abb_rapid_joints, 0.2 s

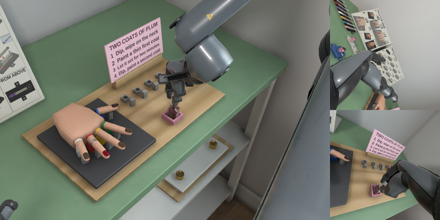R joints 103 93 -135 129 -142 63 -57, 413 -359 85, 4 -2 -100, 70 -71 4, 8, tips 17 34 124, 24 58 125, 6 59 125, -14 43 56. L joints -34 23 0 130 -88 22 -142, 441 168 267, 48 -86 15, -86 -43 28, 96, tips 17 13 122, 29 -106 123, 6 -107 125, -18 -107 121. Torso joints 683. Base. Camera 133 280 702, 31 -65 -69, -87 -49 8
T_ROB_R: MoveAbsJ [102.8,92.6,-134.6,129.2,-142.1,62.5,-57.5], vmax, fine, tool0;
T_ROB_R: g_MoveTo 7.7;
T_ROB_R: Set_thumb [17.2,33.9,123.5];
T_ROB_R: Set_index [24.4,57.6,124.9];
T_ROB_R: Set_middle [5.6,58.7,125.1];
T_ROB_R: Set_ring [-13.6,42.8,55.8];
T_ROB_L: MoveAbsJ [-34.4,22.6,0.4,130.4,-87.7,22.0,-142.0], vmax, fine, tool0;
T_ROB_L: g_MoveTo 96.0;
T_ROB_L: Set_thumb [16.8,12.6,122.0];
T_ROB_L: Set_index [29.1,-106.0,123.5];
T_ROB_L: Set_middle [5.6,-106.9,124.6];
T_ROB_L: Set_ring [-18.0,-107.0,121.0];
Set_torso [683.0];
Set_base [0.0,0.0,0.0];

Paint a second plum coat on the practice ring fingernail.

T_ROB_R: g_MoveTo 0.0;
T_ROB_R: Set_thumb [19.2,49.2,118.5];
T_ROB_R: Set_index [24.5,48.8,122.0];
T_ROB_R: Set_middle [5.6,50.6,121.6];
T_ROB_R: Set_ring [-13.6,42.9,55.8];
